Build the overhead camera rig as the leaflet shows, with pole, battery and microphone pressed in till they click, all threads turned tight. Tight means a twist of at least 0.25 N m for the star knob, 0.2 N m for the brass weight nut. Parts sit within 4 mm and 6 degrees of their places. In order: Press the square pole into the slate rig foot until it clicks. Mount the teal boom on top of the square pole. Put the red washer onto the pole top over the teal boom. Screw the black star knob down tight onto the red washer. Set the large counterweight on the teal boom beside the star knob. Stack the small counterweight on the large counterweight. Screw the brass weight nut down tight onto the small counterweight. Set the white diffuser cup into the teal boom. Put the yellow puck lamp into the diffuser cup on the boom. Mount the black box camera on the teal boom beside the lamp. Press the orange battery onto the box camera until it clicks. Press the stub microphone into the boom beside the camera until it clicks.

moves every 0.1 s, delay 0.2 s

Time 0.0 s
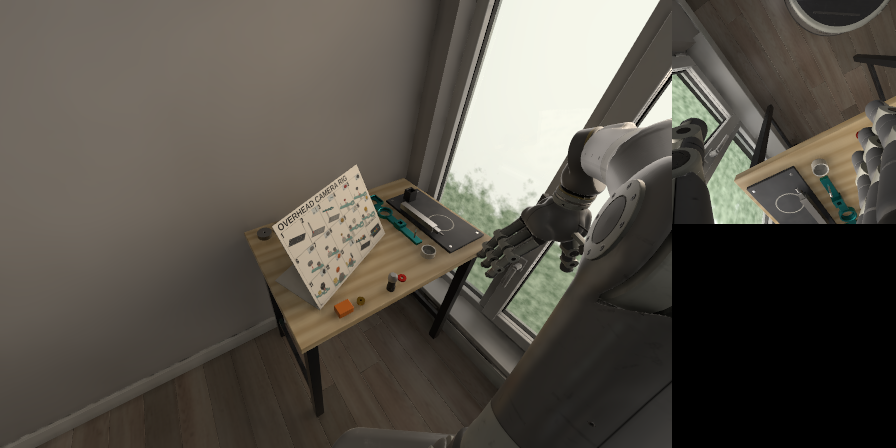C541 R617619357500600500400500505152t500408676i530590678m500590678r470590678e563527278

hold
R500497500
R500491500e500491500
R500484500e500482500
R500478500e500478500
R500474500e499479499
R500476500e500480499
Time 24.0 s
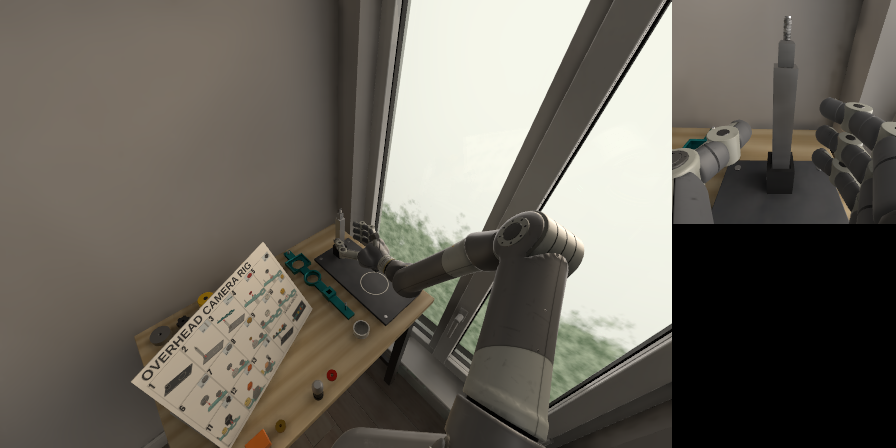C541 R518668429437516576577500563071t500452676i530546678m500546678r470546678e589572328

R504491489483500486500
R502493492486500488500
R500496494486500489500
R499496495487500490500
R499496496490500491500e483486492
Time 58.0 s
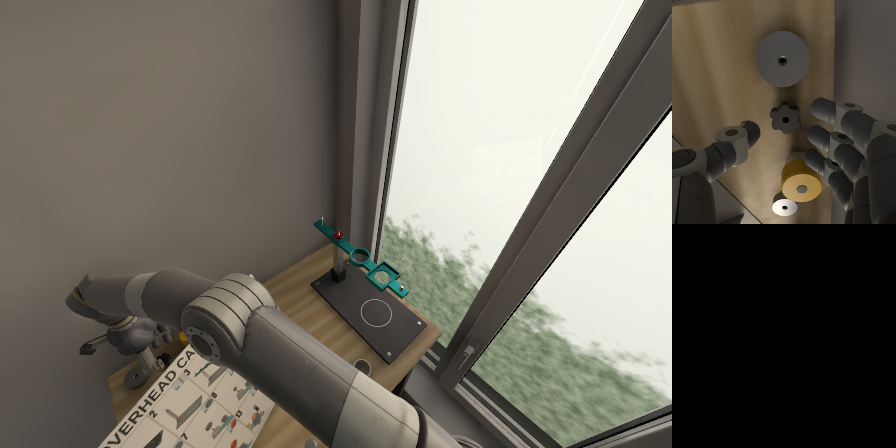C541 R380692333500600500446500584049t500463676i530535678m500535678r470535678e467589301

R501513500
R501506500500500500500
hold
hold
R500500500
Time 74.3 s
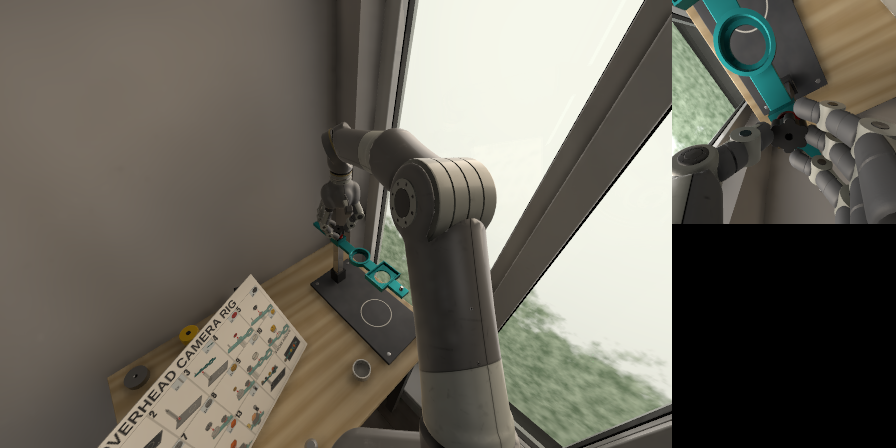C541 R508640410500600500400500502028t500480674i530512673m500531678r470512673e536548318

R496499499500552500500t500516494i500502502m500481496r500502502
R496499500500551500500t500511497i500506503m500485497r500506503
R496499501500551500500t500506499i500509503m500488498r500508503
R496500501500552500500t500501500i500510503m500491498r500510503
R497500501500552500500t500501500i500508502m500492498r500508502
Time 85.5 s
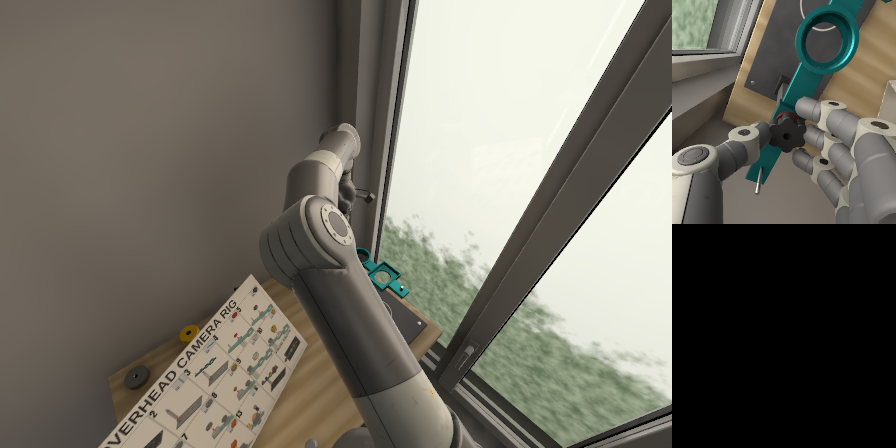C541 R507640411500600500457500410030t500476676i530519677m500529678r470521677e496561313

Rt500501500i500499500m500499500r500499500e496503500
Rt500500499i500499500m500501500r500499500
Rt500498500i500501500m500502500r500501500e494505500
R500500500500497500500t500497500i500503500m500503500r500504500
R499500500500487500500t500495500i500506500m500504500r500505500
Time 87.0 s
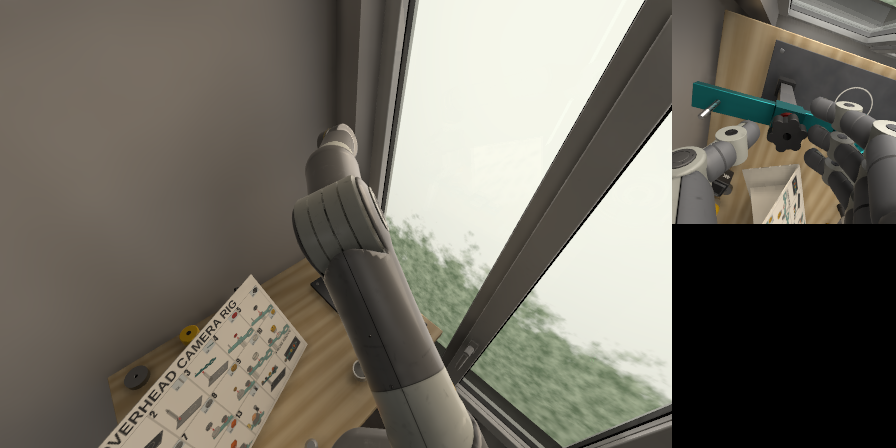C541 R506641410501600500588499453049t500463676i530535678m500535678r470534678e507554313

R500500498500446500500
R501500499500446500500
R501500499500446500500
R501499499500447500500
R501499499499448500500
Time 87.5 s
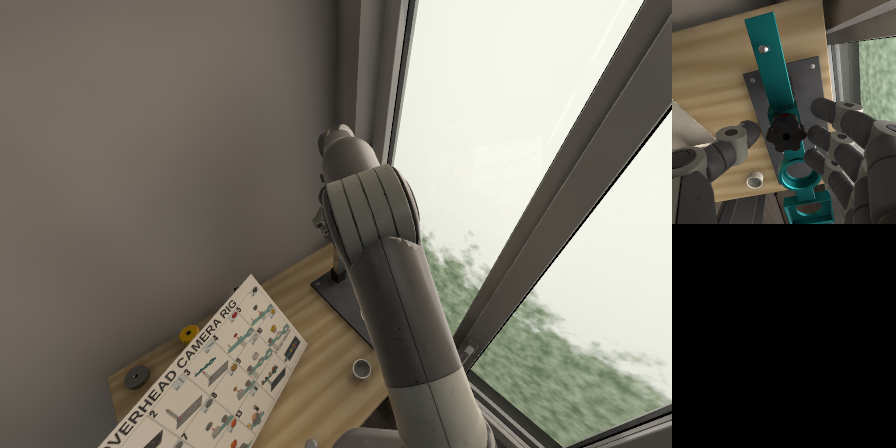C541 R506640410500600501579499562049t500463676i530535678m500535678r470535678e517549314

R502500499499449500500
R502500500500449500500
R502500500500448500500
R501500500500448500500
R501500501500449500500
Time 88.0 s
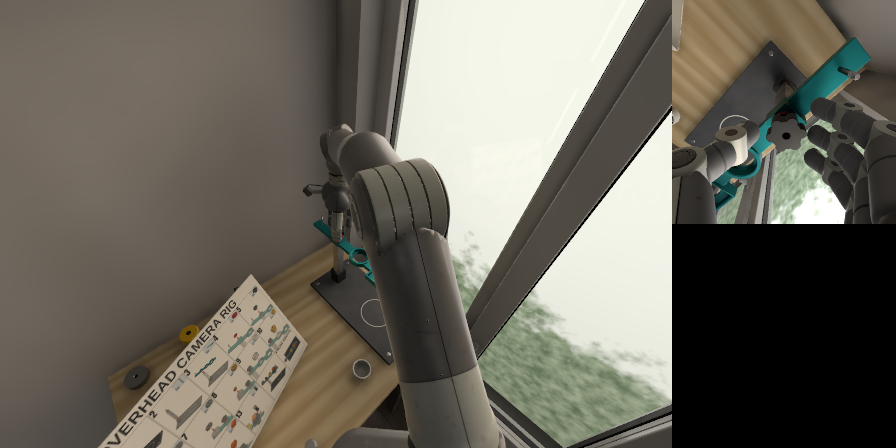C541 R507640409500600500491500600049t500463676i530535678m500535678r470535678e525547315

R501500500500449500500
R501500500500448500500e508501503
R501500501500448500500
R500500502500448500500
R501500502500449500500
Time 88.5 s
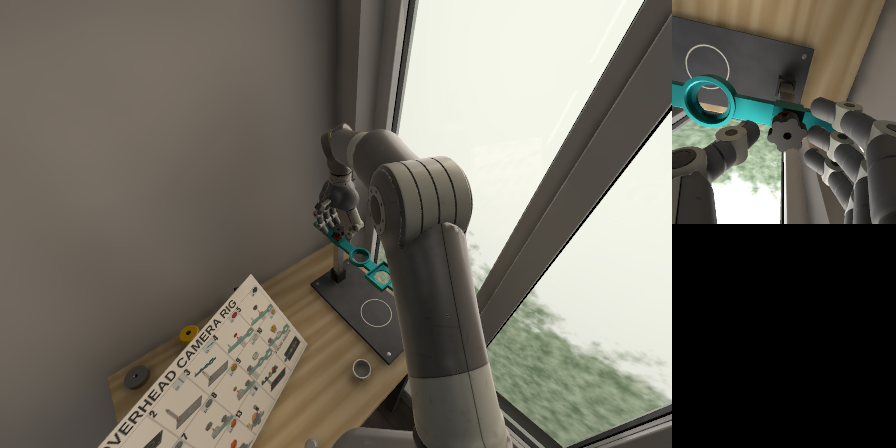C541 R507640410500600500411500546049t500463676i530535678m500535678r470535678e531547317

R501500501500449500500
R500500501500448500500
R500500501500448500500
R500500501500449500500
R499500500500453500500
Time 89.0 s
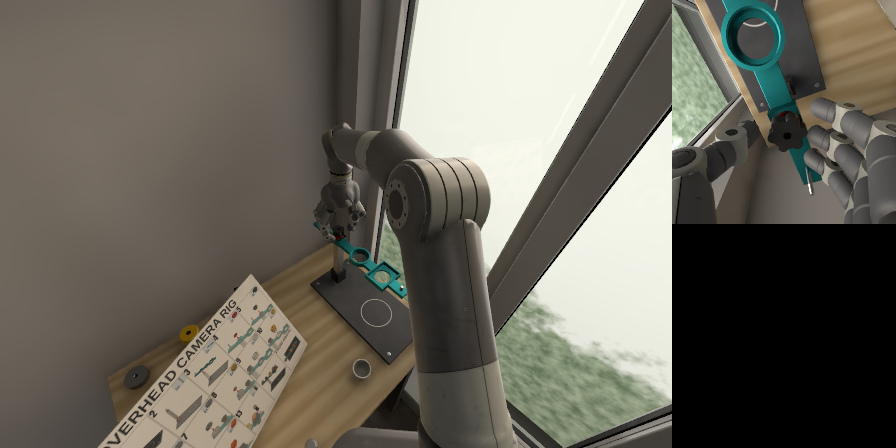C541 R507640411500600500413500451049t500463676i530535678m500535678r470535678e537548319

R499500500500462499500
R499500500500474499500
R500500501500488500500
hold
hold
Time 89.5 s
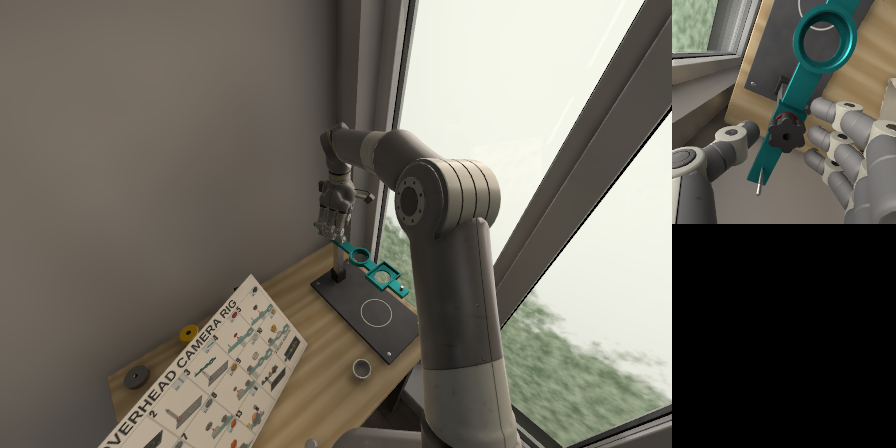C541 R507640411501600500457500410049t500463676i530535678m500535678r470535678e540549320

hold
R499500499t500507500i500493500m500494500r500494500
Rt500502500i500499500m500499500r500499500
R499499499t500512497i500494499m500495499r500495499
R500499499500502501500t500503500i500497500m500497500r500497500
R500500500500512501500t500505500i500495500m500496500r500496500
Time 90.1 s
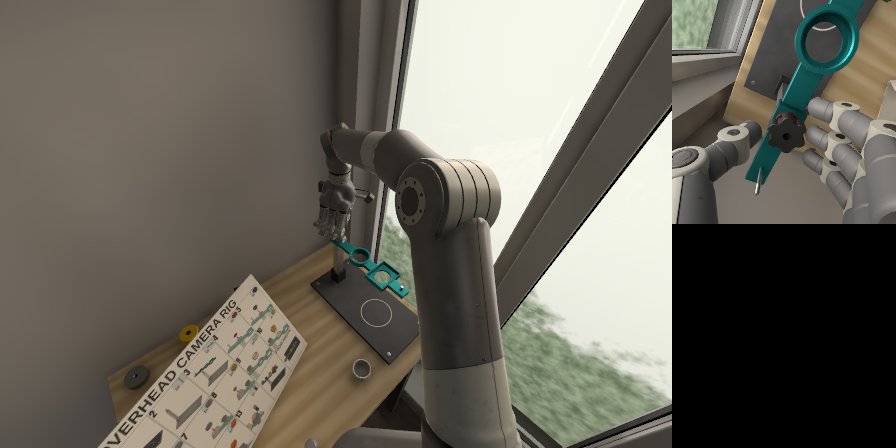C541 R507640411500600500457500410043t500466676i530532678m500532678r470532678e540549320

R501500500500524500500t500503501i500496500m500496500r500496500
R500500499500537500500i500495500m500501500r500496500
R501500499500547500500t500499500r500496500
R501500499500551500500t500509497i500496499m500495499r500497499
R501500499500552500500t500525490i500489496m500485496r500489496
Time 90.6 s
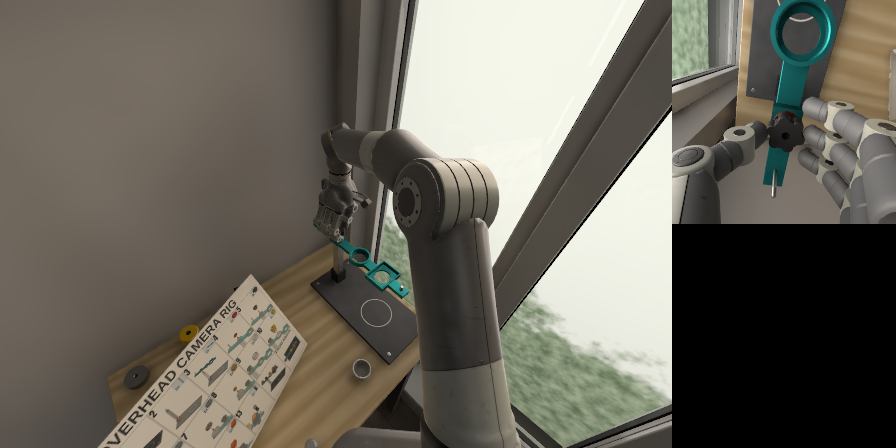C541 R507640410500600500422500437036t500471676i530525678m500531678r470526678e537548319

R500500498500552500500t500539481i500482493m500476493r500482494
R499500498500552500500t500538480i500483493m500474492r500483494
R497499498500551500500t500535482i500488496m500471491r500488496
R495499499500551500500t500526488i500495499m500475493r500496499
R495499500500552500500t500521491i500500501m500477494r500503502
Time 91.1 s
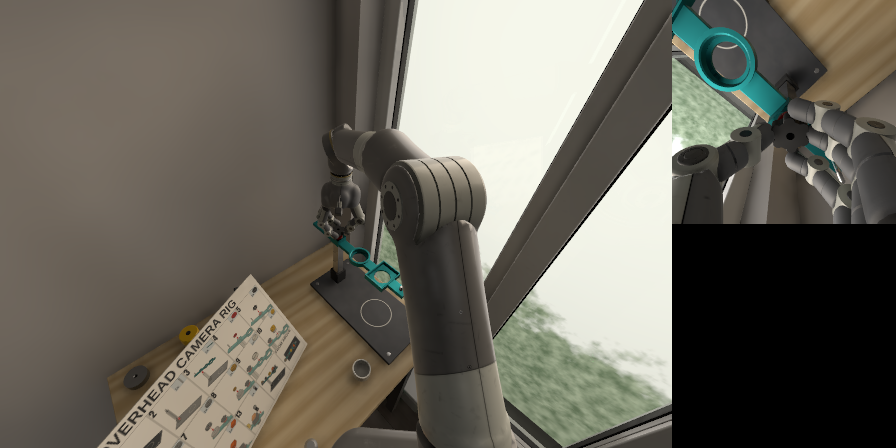C541 R508640410500600500402500522028t500481673i530510672m500532678r470511673e533547317

R495499501500552500500t500516495i500505503m500480496r500507504
R495499502500552500500t500511496i500507503m500483496r500510504
R496500502500552500500t500506498i500510503m500487497r500509503
R496500502500551500500t500501500i500510503m500491498r500509503
R497500502500551500500t500499501i500508503m500492498r500508502
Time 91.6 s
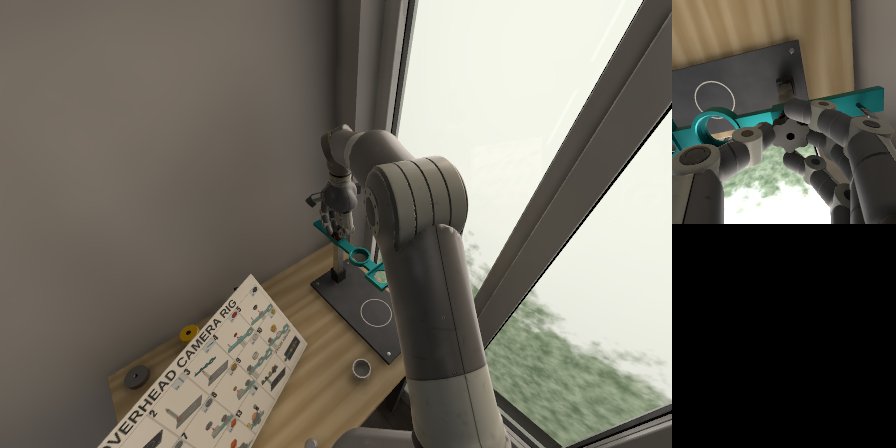C541 R507640409500600500475500597029t500479674i530512674m500531679r470514675e526547315

R498501502500552500500t500499501m500493499
R498501502500552500500i500503501m500492498
R498501501500552500500
R499501501500553500500t500502499
R499501501500554500500t500503499
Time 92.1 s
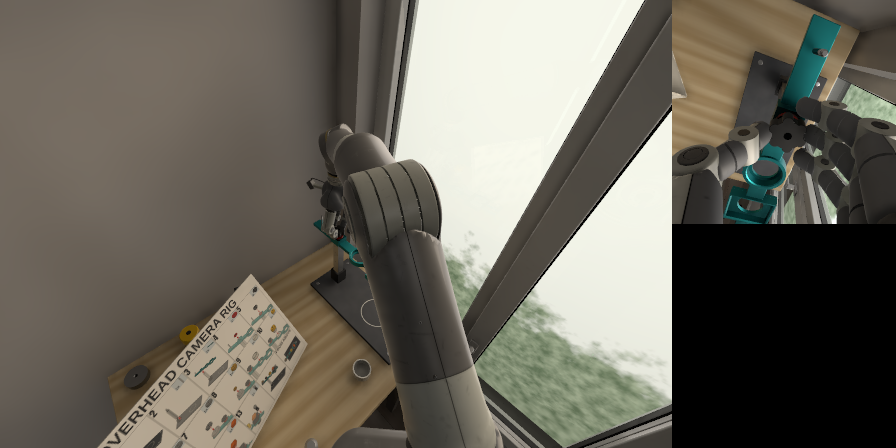C541 R506640409500600500567500574031t500475676i530521677m500529679r470523677e519549314

R499501501500554500500t500504499i500499500r500499500
R500500501500554499500t500506499i500498500m500492498r500498500e481506498
R500500501500554499500t500507498i500497499m500491497
R500501501500555500500
R501500501500555500500t500505499i500499500m500492498
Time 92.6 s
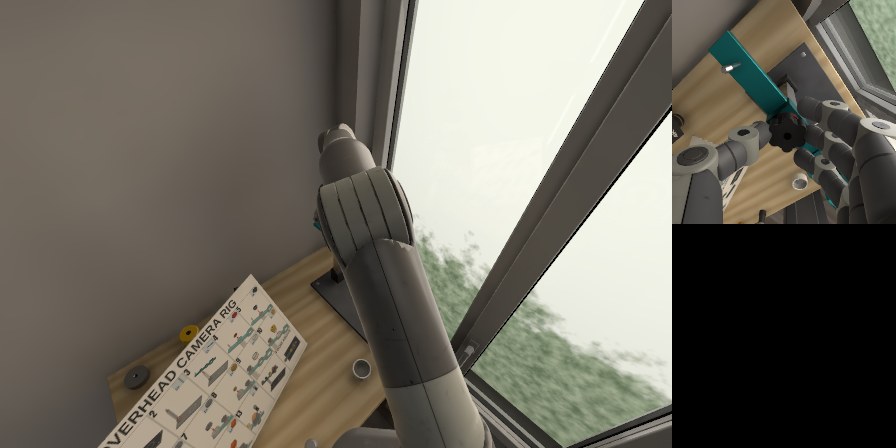C541 R505640410500600500600500490031t500475676i530521677m500529679r470522677e513551314

R501500500500554500500t500502499i500501500m500493498
R501500500500555500500t500502500i500502501m500494499r500501501
R501500500500555500500t500501500
R501501500500554500500r500502500
R501501499500551500500i500501500m500495499r500501500
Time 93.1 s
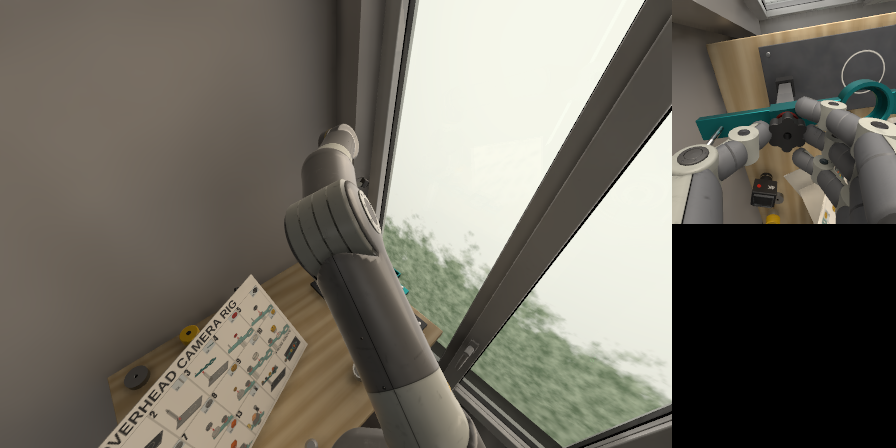C541 R506641411500600500541500409031t500475676i530520677m500529678r470521677e504556313

R501501499500541500500i500501500
R500500500499528500500t500502499m500496499r500501500e486513501
R500500500499513500500i500501500
hold
R500500500500500500500t500503499m500495499
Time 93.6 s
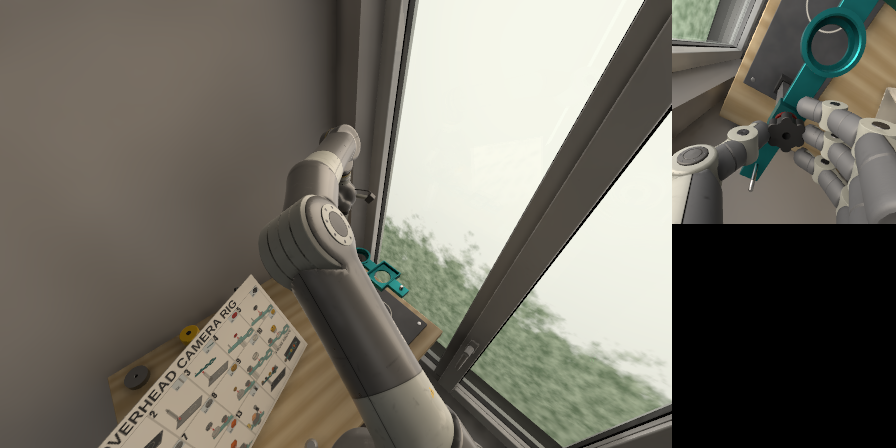C541 R506641411500600500460500408031t500474676i530521678m500529679r470523678e495562313

Rt500506499i500498500m500493499r500498500
Rt500505499i500499500m500495499
Rt500501500m500499500r500499500e497504500
Rt500498500i500502500m500501500r500502500
Rt500497500i500504500m500503500r500504500e494506500
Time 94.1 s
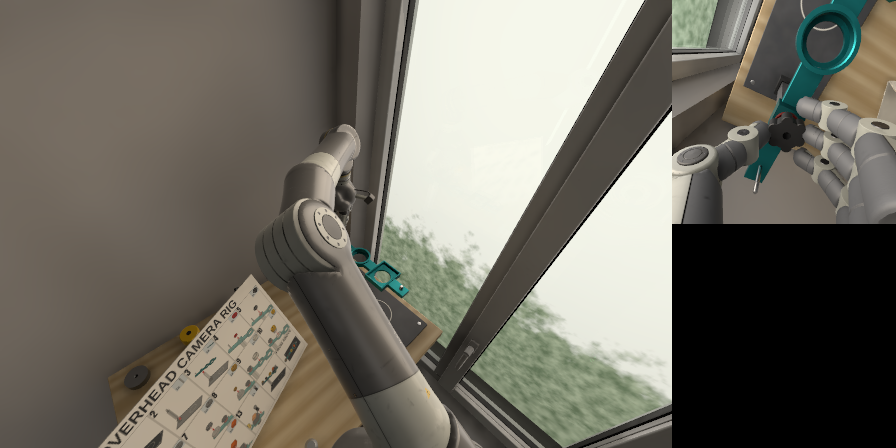C541 R507641411500600500458500409031t500475676i530521678m500529679r470522678e495563313

R500501500500496500500t500496500i500505500m500504500r500506500
R500501500500486500500t500493500i500508500m500505500r500507500
R500499500500473500500t500490499i500511500m500506499r500509500
R500499500500457500500m500503499
R499500500500447500500t500495499m500501499r500505500
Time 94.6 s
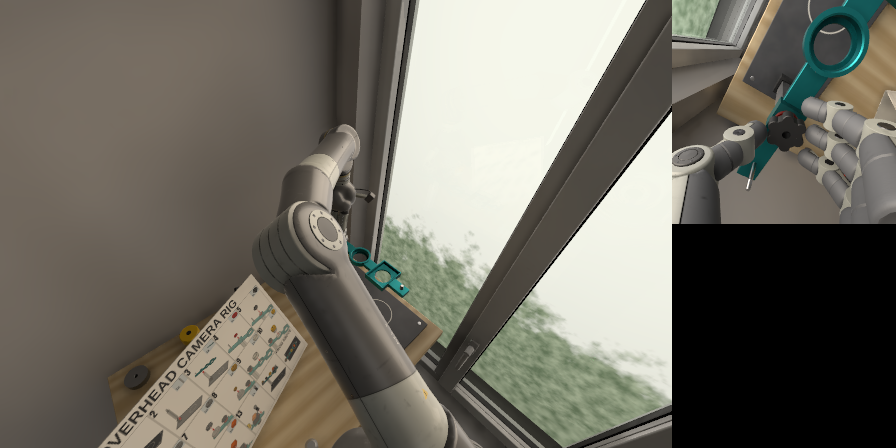C541 R506641411500600500479500402044t500467676i530529678m500534679r470530678e495563313

R499500500500444500500t500498500
R499499499500444500500
R499499499500444500500
R499500498500443500500
R500500499500444500500
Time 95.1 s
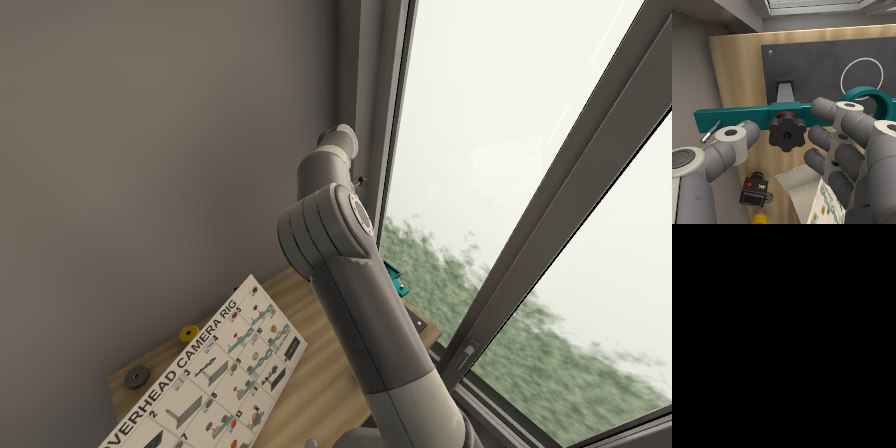C541 R506641410501600500574499433050t500462676i530535678m500535678r470535678e505555313

R500499499500446500500
R500499498500447501500
R500500498500447500500
R501500499500446500500e511495500
R501500499500446500500
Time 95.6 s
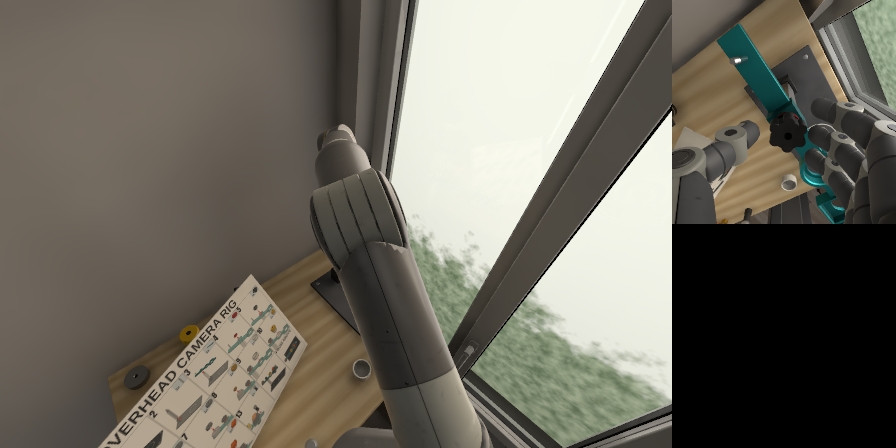C541 R505641410501600500595499532050t500462676i530535678m500535678r470535678e514550313

R501500499500448500500
R501499499500449500500
R501500499500448500500
R501500499499448500500
R502500500499449500500
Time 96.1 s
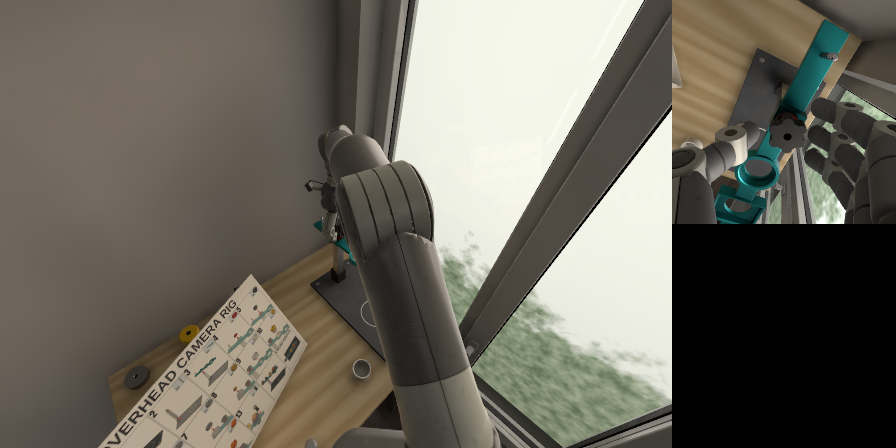C541 R506641409500600501523499597050t500462676i530535678m500535678r470535678e521548314

R502500501500449500500
R502500501500449500500
R501500500500449500500
R501500501500449500500
R501500501500449500500
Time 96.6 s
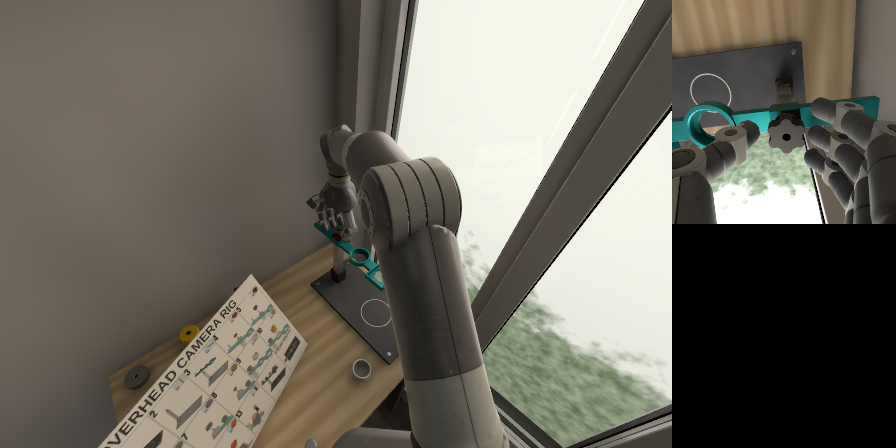C541 R507641409500600500431500573050t500462676i530535678m500535678r470535678e528547316

R501500501500450500500
R501500501500458500500
R500500501500468500500
R500500500500482500500
R500500500500494500500
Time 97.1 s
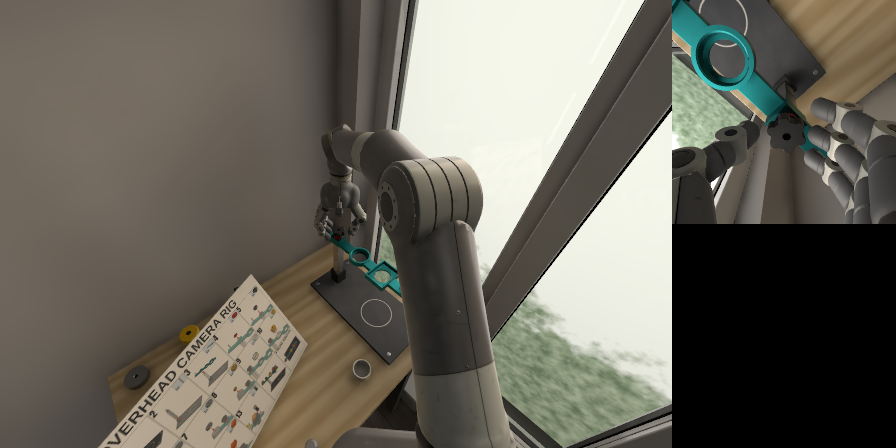C541 R507641410500600500400500497050t500462676i530535678m500535678r470535678e534547318

hold
hold
Rt500503500i500497500m500497500r500497500
Rt500511500i500489500m500489500r500489500
Rt500512500m500489500r500489500
Rt500512500i500489500m500489500r500489500
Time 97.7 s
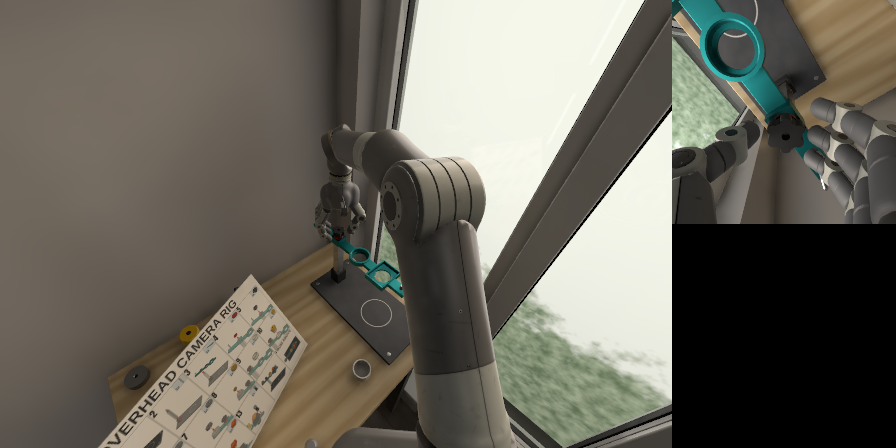C541 R507641410500600500400500492047t500464676i530534678m500534678r470533678e534547318

Rt500502499i500501500m500500499r500500499
R501500500500502500500t500513495i500496498m500493497r500496498
R501500500500510500500t500525488i500490496m500486495r500490496
R500499499500520500500t500532484i500485494m500480493r500485494
R499499499500531500500m500479493
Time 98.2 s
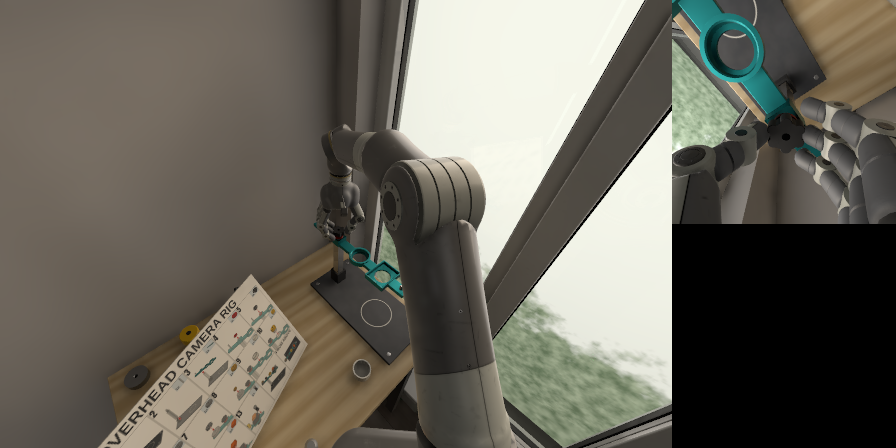C541 R507641410500600500400500498030t500476674i530521676m500529678r470521676e534547318

R498498499500540500500t500530484i500492497m500475492r500492497e487500496
R496498499500545500500t500528485m500474491
R496498499500546499500t500532483i500492498m500467489r500492498
R496498500500545499500t500533483i500494499
R497498501500543500500m500466489r500494499
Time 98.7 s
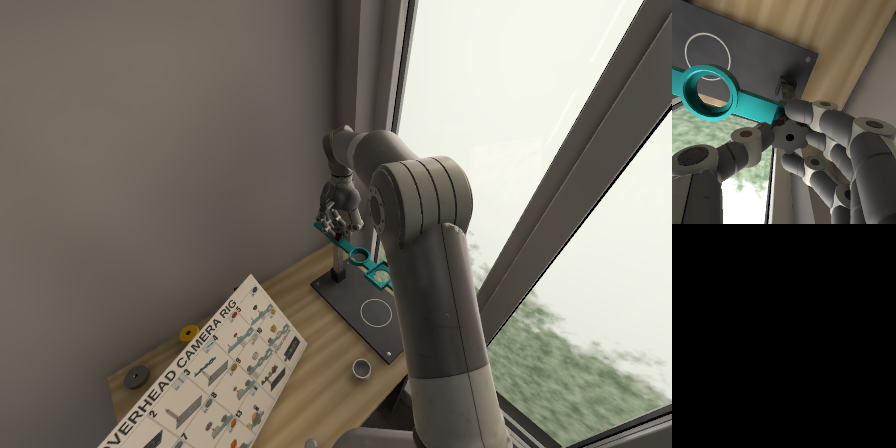C541 R507641409500600500425499566028t500479673i530508671m500530678r470508671e528547316

R497498501500535500500i500498500r500499501
R497498502500527500500t500531485i500500501r500502502
R497498502499525500500t500528486i500502501m500467489r500503502
R498498502499526500500t500525488i500503501m500471491r500504501
R498498503500527500500t500521491i500504502m500476494r500505502
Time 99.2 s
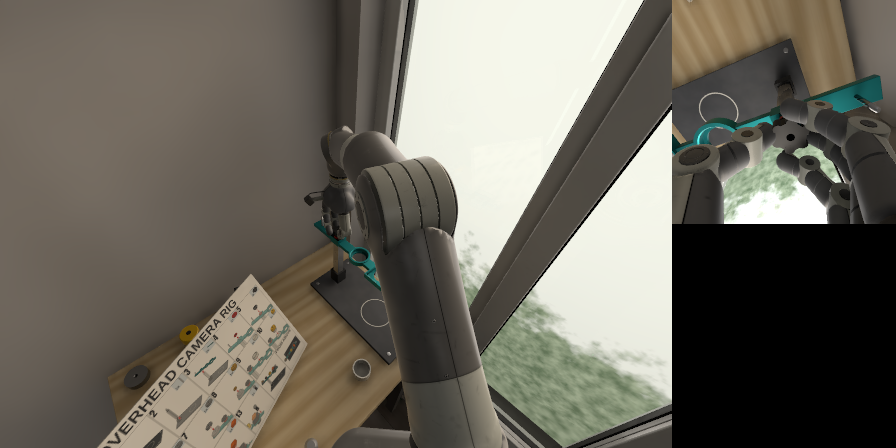C541 R507641409500600501479499598027t500480674i530505672m500531678r470504672e524547315

R498499503500528499500t500518492i500506502m500478494r500506502
R498499503499528500500t500517493m500473492
R499499503499527500500t500516493m500474492
R499499502500527500500t500516494i500502501m500476493
R499499502500528500500t500517493
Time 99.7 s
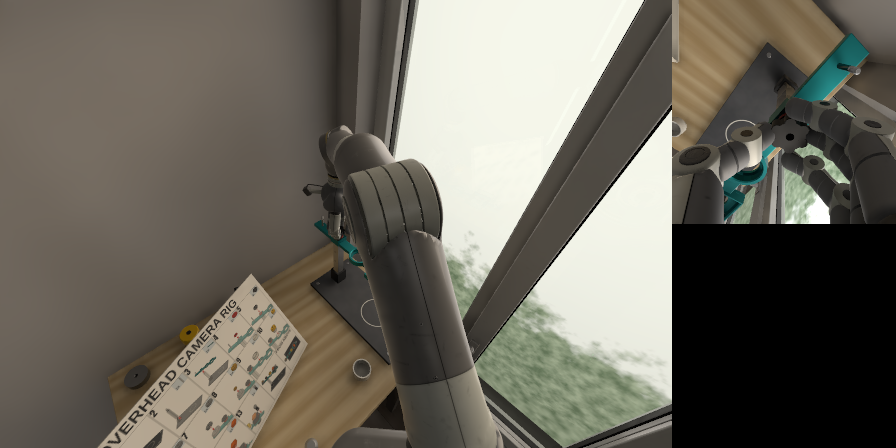C541 R506641409500600500525500597028t500479674i530511674m500530678r470509673e521547314

R500499502500528500500t500518493i500499500r500499500
R500499502500526500500
R500499501500520500500
R501499501500514500500
R501499501500512500500t500517493i500501500
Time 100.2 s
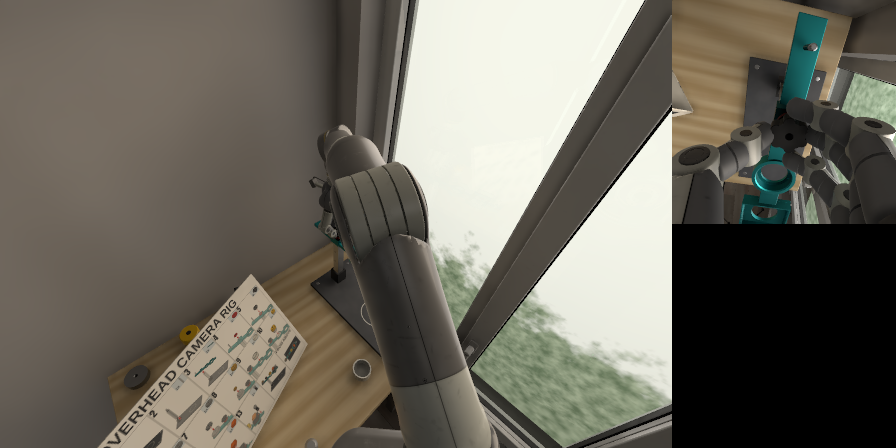C541 R506641409501600500569499573029t500478675i530511674m500530679r470510674e517549314

R500500500500500500500
hold
Rt500518493i500499500m500476493r500498499
hold
hold
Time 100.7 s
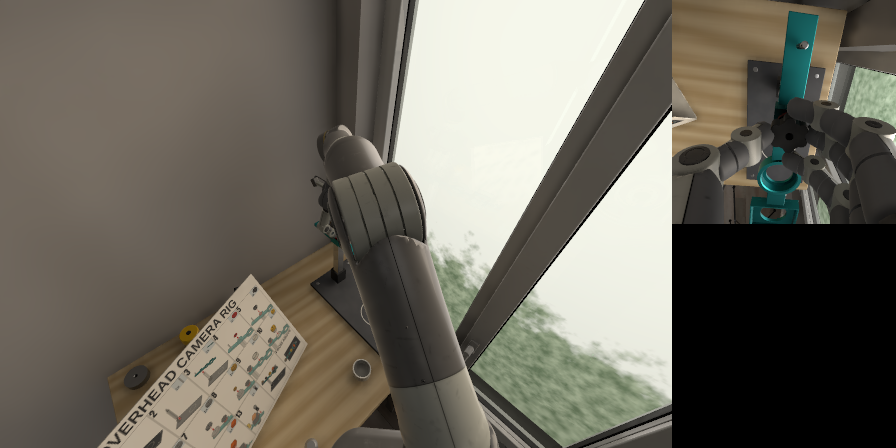C541 R505641409501600501571499570028t500478675i530511674m500530679r470509673e517549313

Rt500515494m500479494
Rt500512497i500507503m500482496r500505502
Rt500494505i500535510m500501503r500536511
Rt500459509i500573505m500528506r500574507
Rt500442504i500596486m500547503r500598488
Rt500444499i500579476m500546498r500573482
Rt500460493i500546477m500534494r500547476
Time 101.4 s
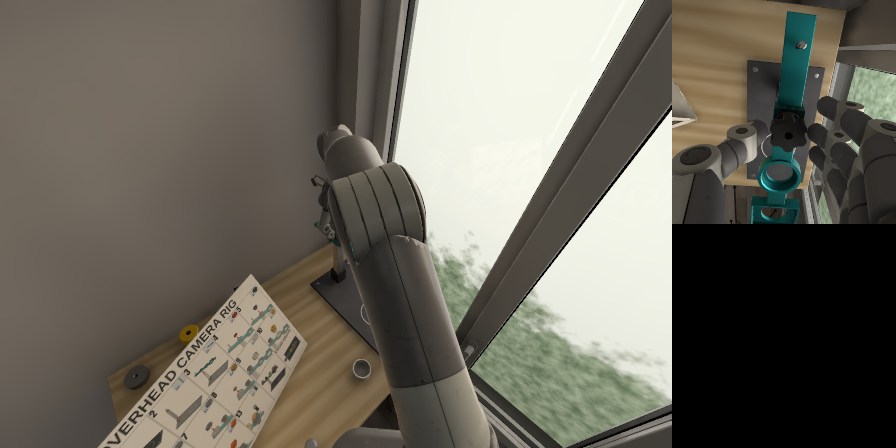C541 R505641409501600501571499570080t500450684i530575682m500553685r470575683e517549313

Rt500476493i500521485m500521494r500521485
hold
Rm500504498r500507494
R500493499t500505498m500491499
R498484498500498500500t500510499m500488500r500502498
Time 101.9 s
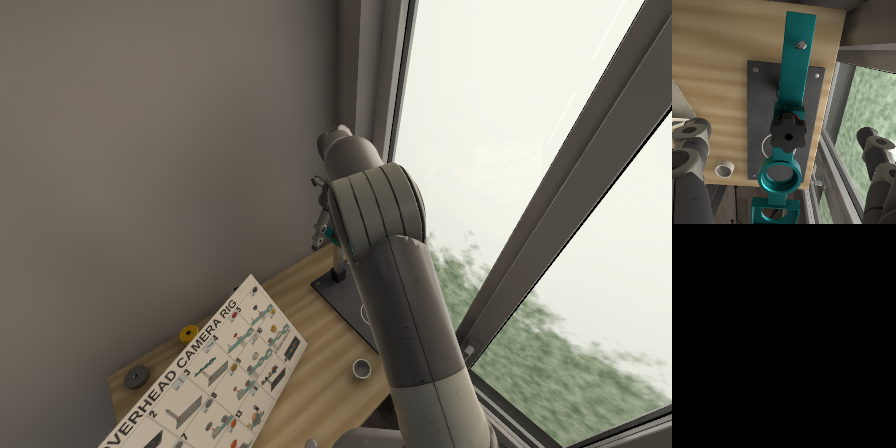C541 R505641409501600501572499570152t500410677i530624658m500589678r470622659e517549313

R492474493500493500500t500510499m500489499
R483466485500486500500t500510500m500489500
R473466477500479500500t500508500m500488500
R465471471499474499500t500507500m500488500
R461479468499471499500t500506499m500488500
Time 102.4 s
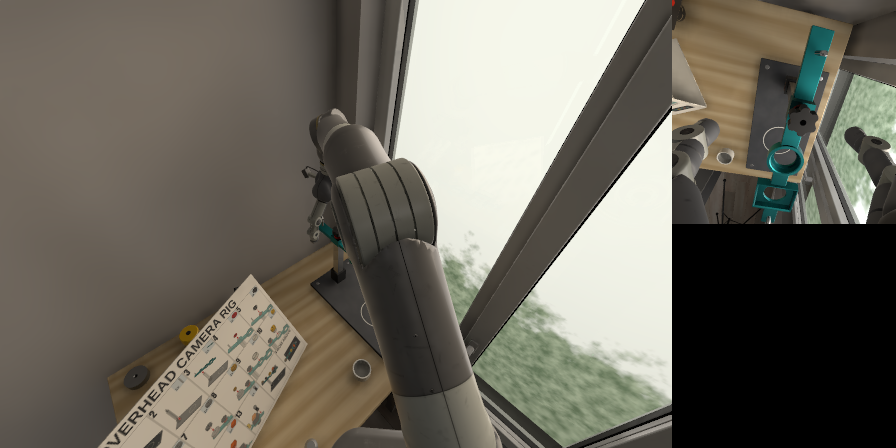C541 R500628404500600501560499580128t500422676i530625657m500573678r470625657e518545309

R461484467499470499500t500507499m500488500
R461487466499470500500t500508500m500488500
R460490467499470500500t500509500m500488500
R459493468500470499500t500509500m500489500
R458494468500470499500t500509500m500495500
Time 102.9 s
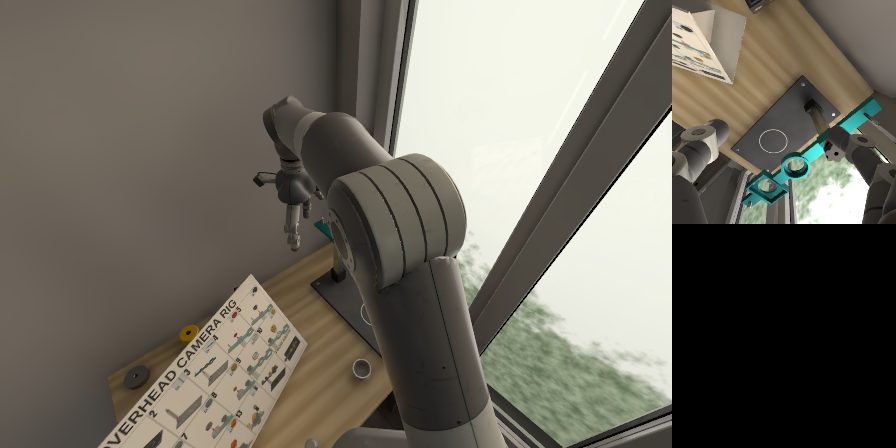C541 R477618384501600501502499600097t500433676i530625657m500553678r470625657e518537295

R458496467499470500500t500509500m500496500
R459497468499470500500t500510500
R458499468500470500500t500510500m500498500
R456500468500470500500t500510500
R456502469500471499500t500504500i500499501m500490499r500499501
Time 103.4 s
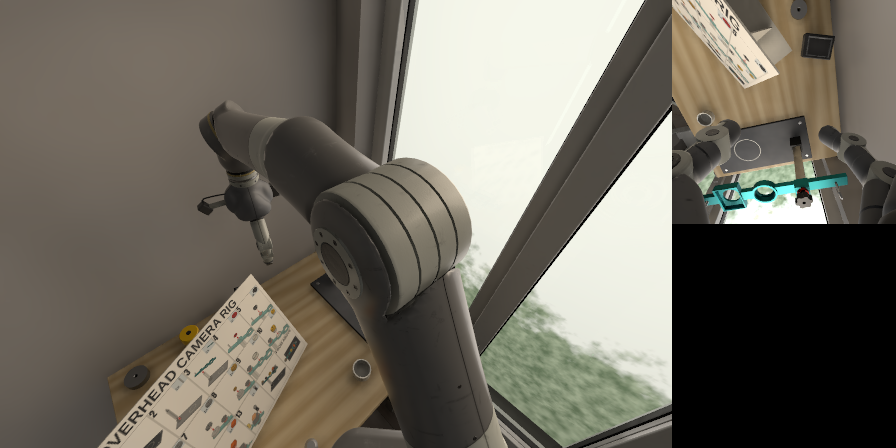C541 R454616366501600502446499584078t500445676i530625657m500547678r470625657e515535289

R456505470500471500500t500517498i500496503m500469493r500495505
R454507470500470500500t500506499i500499500m500492499r500499501
R454510471500470500500t500501500i500501499m500509501r500501499
R452515472501471500500t500495501
R452519474501471500500r500504496
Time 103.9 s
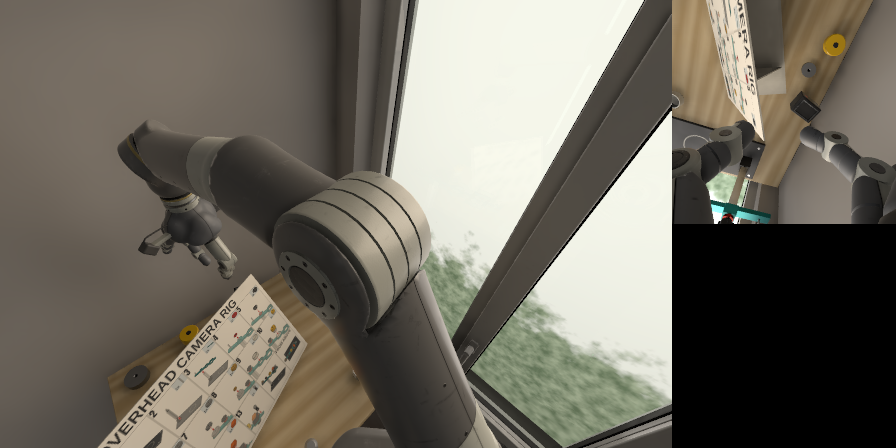C541 R429619349501600503408500540053t500457675i530623658m500533676r470622660e506539288

R452523476500472501500e472517502
R453528478500474501500e470520503
R454532481501476501500r500505496
R456535483501478501500
R459538485501480501500r500503497
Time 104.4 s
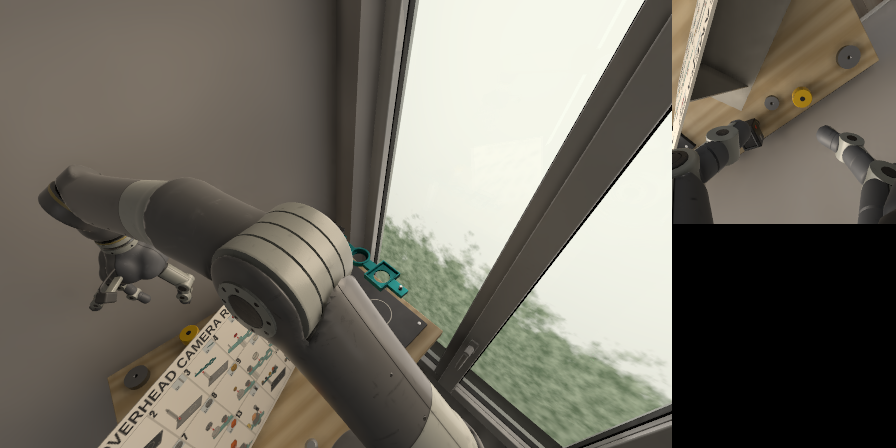C541 R402633336500600504401500489069t500453676i530625657m500545678r470622660e491550290

R460541487501481501500
R462543488501482501500
R464545489500483501500
R466547490500484501500
R468549491501485502500
